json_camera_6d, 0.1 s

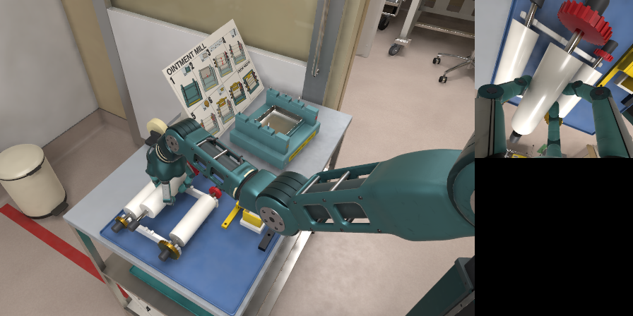R -170 91 911, 0 70 71, 86 36 -36, 45, tips 0 -48 153, 19 11 148, -19 11 148. Base. Camera 825, 0 -70 -72
{"arm": {"position": [-0.170, 0.091, 0.911], "rotation": [0.513, -0.613, 0.600, 0.858, 0.365, -0.361], "gripper": 0.045, "thumb": [0.000, -0.048, 0.153], "index": [0.019, 0.011, 0.148], "middle": [-0.019, 0.011, 0.148]}, "base": [0.000, 0.000, 0.000]}

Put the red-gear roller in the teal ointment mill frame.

{"arm": {"position": [-0.170, 0.089, 0.908], "rotation": [0.513, -0.614, 0.600, 0.858, 0.369, -0.356], "gripper": 0.030, "thumb": [0.000, -0.009, 0.140], "index": [-0.002, -0.001, 0.135], "middle": [0.002, -0.001, 0.134]}, "base": [0.000, 0.000, 0.000]}
